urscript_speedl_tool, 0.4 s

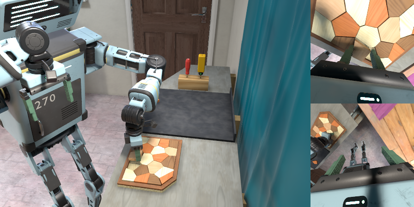R -312 430 645, 0 100 0, -64 0 -77, 110. L -99 821 846, 3 100 -1, 17 -1 -99, 50. Base. Camera 877, -1 55 83, 100 3 0

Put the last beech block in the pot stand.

speedl(in_tool([0.000, 0.000, 0.000, 0.00, 0.00, 0.00]), a=5) # right
rq_move(0) # right
speedl(in_tool([0.006, -0.002, 0.018, 0.00, 0.01, -0.01]), a=5) # left
rq_move(150) # left
set_base([0.000, 0.000, 0.000])
